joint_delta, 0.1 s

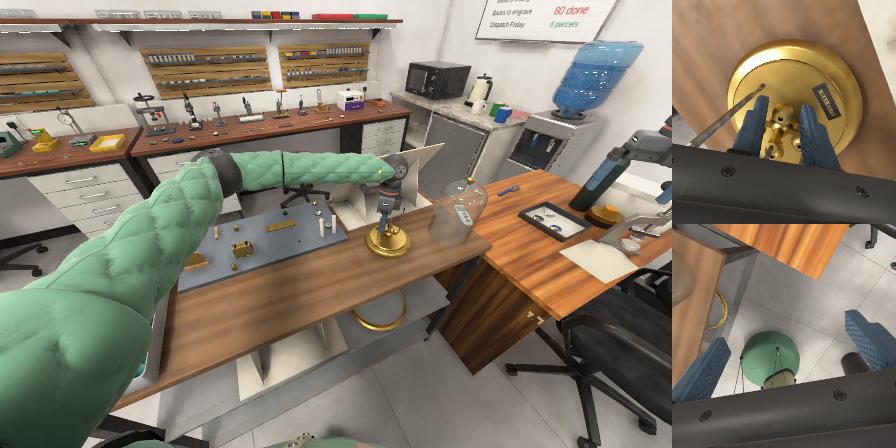R joints 98 85 -82 108 -85 105 -132, 618 -624 322, 1 0 -100, -40 -91 0, 110. L joints 85 13 -95 85 -83 91 -35, 748 -122 67, -23 7 -97, 93 -28 -24, 30. Torso joints 686. Base. Head 4 41. Camera 147 -1 602, 75 5 -66, 7 -100 -1

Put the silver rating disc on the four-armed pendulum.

L505501503502504505502500 B500500500
